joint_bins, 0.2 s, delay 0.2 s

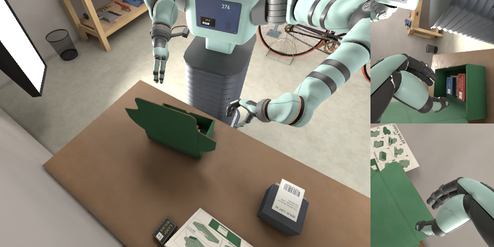R joints 148 49 -130 127 52 -53 133, 496 -46 333, 42 4 -91, 85 35 41, 34, tips 13 16 105, 18 63 105, 3 63 105. L joints 107 73 -117 91 -31 73 21, 482 208 219, 26 -38 -89, 66 74 -13, 34, tips 13 -16 105, 18 -63 105, 4 -62 105. Torso joints 247. Base. Camera 883 237 761, -49 -27 -83, -42 91 -5

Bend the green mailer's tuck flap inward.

116 112 129 91 150 130 117 108 128 128 128 128 128 128 128 128 128 127 120 132 113 120 145 106 107 128 128 128 128 128 128 128 128 128 127 128 128 128
